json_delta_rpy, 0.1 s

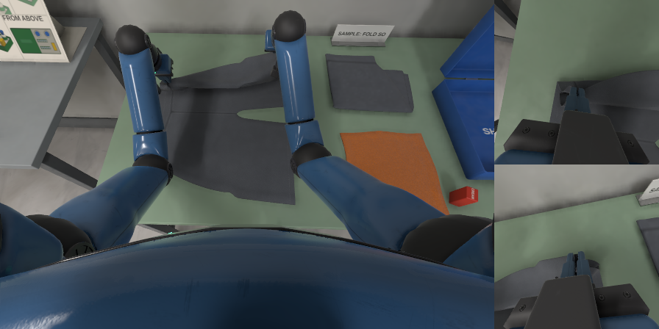R 744 -101 126, 67 -1 -74, -2 -100 0, 8. L 674 275 66, 42 0 -91, -2 -100 -1, 3. Base. Head 0 66. Camera 91 0 639, 41 0 -91, 0 -100 0

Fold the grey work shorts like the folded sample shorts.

{"right": {"grip": 0.04}, "left": {"grip": 0.00}}
